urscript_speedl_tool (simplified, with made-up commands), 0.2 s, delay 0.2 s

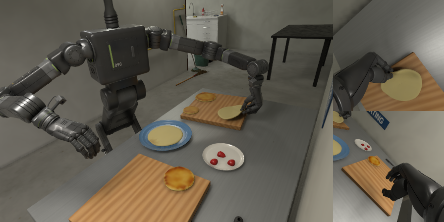R -281 405 521, 28 96 -7, 92 -29 -25, 32, tips 15 23 124, 21 71 125, 4 71 125, -13 70 122, -28 73 109. L 351 520 917, -53 79 30, -69 -61 38, 3, tips 14 -39 125, 22 -54 127, 4 -61 125, -13 -50 121, -28 -52 109. Base. Camera 579, -4 47 88, 100 8 0

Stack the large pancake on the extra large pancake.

right: speedl(in_tool([0.000, 0.000, 0.000, 0.00, 0.00, 0.00]), a=5)
right: rq_move(169)
right: set_thumb([0.000, 0.000, 0.000])
right: set_index([0.000, 0.000, 0.000])
right: set_middle([0.000, 0.000, 0.000])
right: set_ring([0.000, 0.000, 0.000])
right: set_little([0.000, 0.000, 0.000])
left: speedl(in_tool([0.001, 0.115, -0.079, 0.00, 0.00, 0.00]), a=5)
left: rq_move(255)
left: set_thumb([0.000, 0.000, 0.000])
left: set_index([0.000, 0.000, 0.000])
left: set_middle([0.000, 0.000, 0.000])
left: set_ring([0.000, 0.000, 0.000])
left: set_little([0.000, 0.000, 0.000])
set_base([0.000, 0.000, 0.00])
